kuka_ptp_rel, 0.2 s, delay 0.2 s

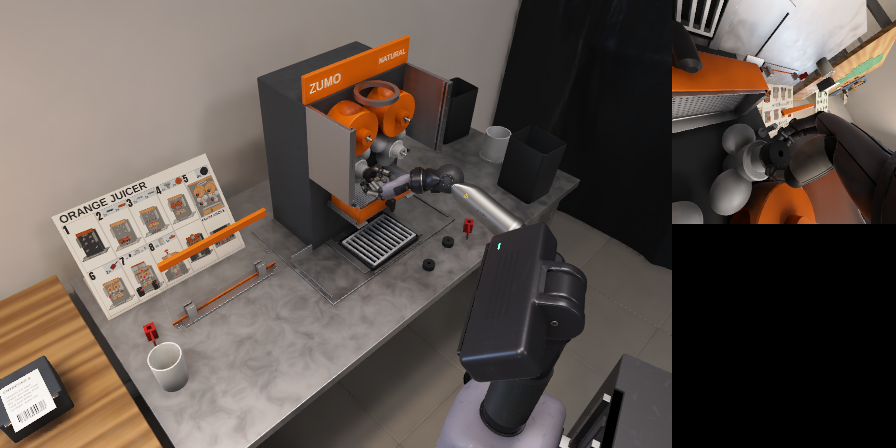R joints 148 97 56 92 116 44 41, 537 -458 1017, 96 -28 -1, 25 88 -41, 26, tips 8 18 104, 21 54 105, 6 58 105, -9 36 47. Torso joints 604. Base. Camera 74 435 1775, 40 -62 -68, -85 -53 0

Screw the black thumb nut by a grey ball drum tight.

PTP_REL {A1 -0.01, A2 -0.01, A3 -0.02, A4 -0.04, A5 0.05, A6 -0.01, A7 -0.05}
GRIP(13.3)
SET_thumb({thumb_x -14.0, thumb_y -30.2, thumb_z 10.0})
SET_index({index_x 2.4, index_y 13.8, index_z 4.2})
SET_middle({middle_x 0.8, middle_y 16.2, middle_z 6.4})
